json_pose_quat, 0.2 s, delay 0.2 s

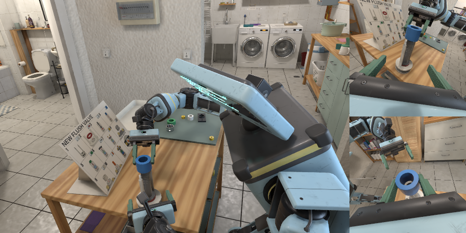R 506 -25 1021, -4 87 -49, 100 5 -1, 54. L 467 114 978, 28 -91 -30, -95 -30 2, 110. Base. Camera 327 641 1553, 7 -88 -47, -100 -5 -6
{"right": {"position": [0.506, -0.025, 1.021], "rotation": [0.369, -0.596, -0.623, -0.348], "gripper": 0.054}, "left": {"position": [0.467, 0.114, 0.978], "rotation": [0.356, 0.653, -0.473, 0.473], "gripper": 0.110}, "base": [0.000, 0.000, 0.000]}

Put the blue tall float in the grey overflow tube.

{"right": {"position": [0.506, -0.025, 1.012], "gripper": 0.044}}
